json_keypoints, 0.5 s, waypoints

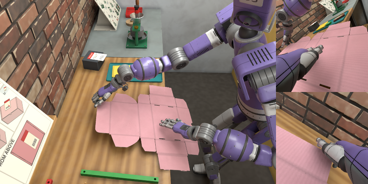R 694 -11 835, 5 14 -99, 99 10 6, 0, tips 64 96 80, 23 80 105, 5 84 111, -13 79 106. L 314 150 791, 12 -13 -98, -69 70 -18, 30, tips 55 -104 75, 27 -143 97, 5 -154 102, -18 -145 97. Base. Camera 482 849 1752, 3 -73 -69, -100 -3 -1
{"right": {"points": [687.9, -28.2, 954.0, 683.9, -11.8, 834.8, 703.7, -9.9, 836.1], "thumb": [64.3, 95.7, 79.5], "index": [22.9, 80.2, 105.0], "middle": [4.8, 84.2, 111.1], "ring": [-13.4, 78.6, 105.9]}, "left": {"points": [299.1, 165.6, 909.4, 296.7, 167.3, 786.9, 331.1, 132.5, 795.9], "thumb": [55.3, -103.7, 74.5], "index": [26.9, -143.3, 97.1], "middle": [4.7, -153.7, 102.2], "ring": [-17.7, -144.8, 97.0]}, "base": [0.0, 0.0, 0.000]}

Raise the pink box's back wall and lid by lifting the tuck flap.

{"right": {"points": [680.3, -33.6, 970.6, 680.0, -16.9, 851.3, 699.9, -15.0, 853.2], "thumb": [64.8, 96.2, 79.2], "index": [22.7, 80.5, 104.5], "middle": [4.8, 84.1, 111.0], "ring": [-13.3, 78.4, 105.9]}, "left": {"points": [309.9, 166.3, 856.5, 310.7, 165.7, 734.1, 344.6, 132.1, 744.2], "thumb": [55.1, -103.7, 74.6], "index": [26.9, -142.9, 97.5], "middle": [3.9, -150.4, 104.4], "ring": [-17.5, -144.2, 97.8]}, "base": [-0.1, -0.2, 0.000]}
